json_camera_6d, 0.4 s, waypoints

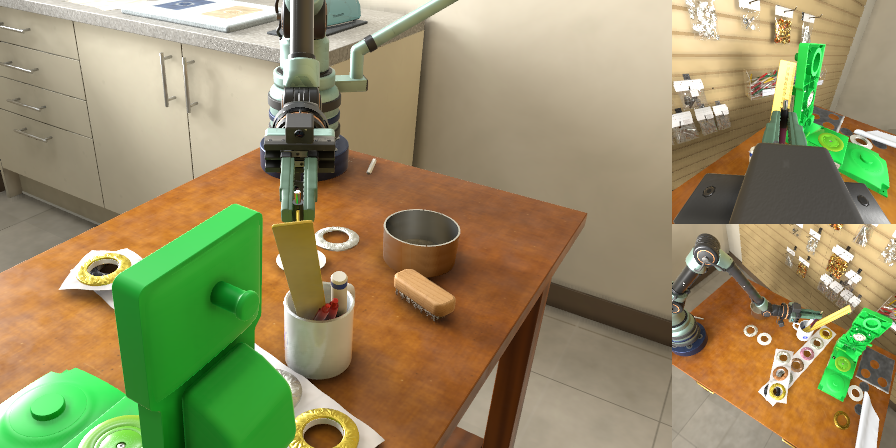R -39 -15 658, 3 61 -79, -100 0 -4, 10. Camera 520, 2 -87 -48
{"arm": {"position": [-0.039, -0.015, 0.658], "rotation": [0.027, -0.791, -0.611, -0.999, -0.004, -0.038], "gripper": 0.010}}

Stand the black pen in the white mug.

{"arm": {"position": [-0.047, 0.019, 0.682], "rotation": [0.025, -0.791, -0.611, -1.000, -0.009, -0.028], "gripper": 0.000}}
